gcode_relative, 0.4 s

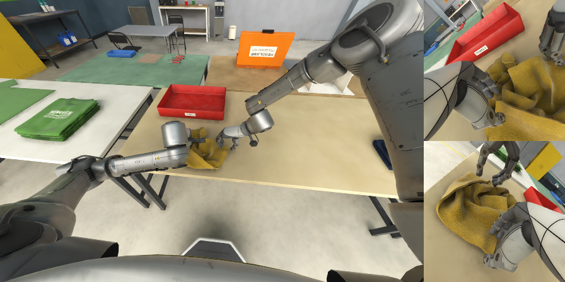R 591 -22 26, 3 7 -100, 25 97 8, 39, tips 14 23 134, 25 78 136, 6 79 135, -11 79 131. L 539 160 64, 0 0 -100, -98 -19 0, 38, tips 14 -24 135, 25 -78 136, 7 -78 135, -11 -78 132. Base. Head 6 49. Camera 134 9 591, 65 6 -75, 10 -100 0

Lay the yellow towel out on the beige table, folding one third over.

T1 G91 G1 X-0.6 Y0.1 Z-4.4 A0.0 B0.0 C0.0 S39.6
T2 G91 G1 X0.1 Y0.2 Z-9.5 A0.0 B0.1 C1.9 S38.1
